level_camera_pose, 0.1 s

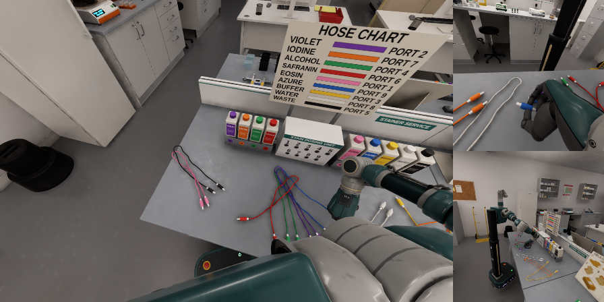R 437 643 111, 34 89 -31, -70 2 -72, 2, tips 18 34 106, 19 58 107, 7 45 62, -10 43 56, -22 42 51. Base. Head -15 56. Camera 1513, 0 83 56, 100 0 0
R609661278534589469430502428002t500500500i500500500m500500500r500500500l500500500 B500500500 E500500

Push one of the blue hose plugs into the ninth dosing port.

R609661278534589469430502428000t501508496i501494497 B493477499
